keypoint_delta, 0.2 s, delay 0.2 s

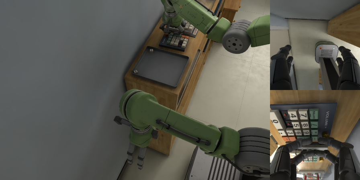R 130 712 844, 13 95 29, -92 0 40, 12, tips 18 -13 131, 18 15 132, -18 8 130, -18 -8 130. L -32 686 248, 0 100 0, 43 0 90, 126, tips 18 74 147, 18 -74 147, -18 -74 147, -18 74 147. Base. Camera 749, -8 82 56, 100 9 0

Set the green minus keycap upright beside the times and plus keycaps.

R501496501507501493488501501t500493501i500504500m500505500r500495500 L500500500 B500500500
